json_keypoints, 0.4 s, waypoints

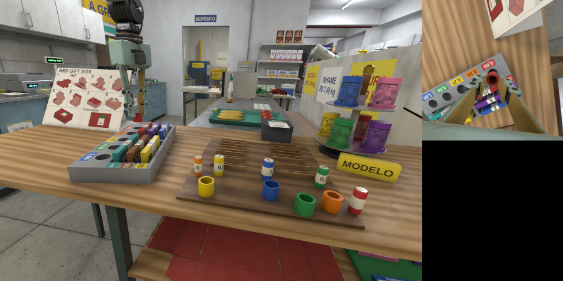R 865 -48 120, -1 -1 -100, 92 -39 -1, 34. Camera 189 -479 275, 92 17 -34, 20 -98 4
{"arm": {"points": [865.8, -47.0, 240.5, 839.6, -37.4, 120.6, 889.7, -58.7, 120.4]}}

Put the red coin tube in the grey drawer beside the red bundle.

{"arm": {"points": [866.4, -45.2, 220.5, 857.4, -41.6, 100.4, 876.1, -49.5, 100.5]}}
